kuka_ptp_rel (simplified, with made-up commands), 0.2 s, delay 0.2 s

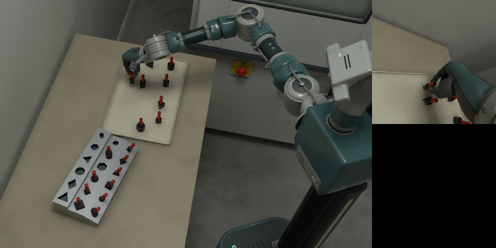R joints 75 91 -91 86 54 -56 71, 443 -643 878, 0 -1 -100, 50 -86 1, 0, tips 15 36 125, 16 58 126, 7 44 68, -10 40 61, -21 40 55. Torso joints 667. Base. Camera 802 566 2213, -28 -55 -79, -94 34 10

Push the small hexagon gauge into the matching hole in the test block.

PTP_REL {A1 0.22, A2 -2.25, A3 1.60, A4 3.97, A5 -1.42, A6 -3.50, A7 1.54}
GRIP(0.0)
